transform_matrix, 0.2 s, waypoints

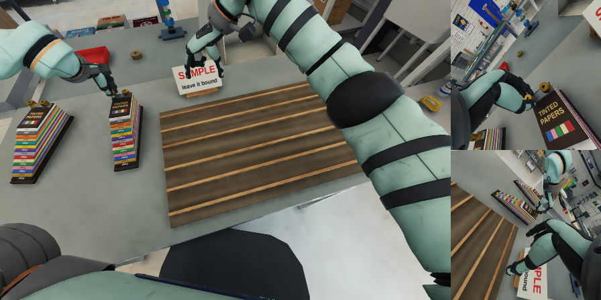R 545 133 152, 0 0 -100, -16 99 0, 50, tips 13 -3 104, 12 82 105, 5 36 62. L 513 421 91, 0 1 -100, -90 -44 0, 10, tips 13 -28 104, 19 -48 104, 5 -52 105. Base. Head 9 49. Camera 177 14 424, 48 10 -87, 15 -99 -3
right matrix: -0.987 -0.162 0.002 0.545 -0.162 0.987 0.000 0.133 -0.002 0.000 -1.000 0.152; gripper: 0.050; thumb: 0.013 -0.003 0.104; index: 0.012 0.082 0.105; middle: 0.005 0.036 0.062
left matrix: 0.440 -0.898 -0.003 0.513 -0.898 -0.440 0.006 0.421 -0.007 0.000 -1.000 0.091; gripper: 0.010; thumb: 0.013 -0.028 0.104; index: 0.019 -0.048 0.104; middle: 0.005 -0.052 0.105
base: 0.000 0.000 0.000
head: 0.151 0.849

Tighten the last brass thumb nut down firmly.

right matrix: -0.989 -0.150 0.002 0.545 -0.150 0.989 -0.001 0.132 -0.002 -0.001 -1.000 0.152; thumb: 0.012 -0.003 0.104; index: 0.012 0.081 0.105; middle: 0.005 0.037 0.062
left matrix: 0.445 -0.896 -0.001 0.514 -0.896 -0.445 0.003 0.422 -0.003 0.000 -1.000 0.091; gripper: 0.018; thumb: 0.013 -0.024 0.104; index: 0.019 -0.053 0.105; middle: 0.005 -0.058 0.105
base: 0.000 0.000 -0.001
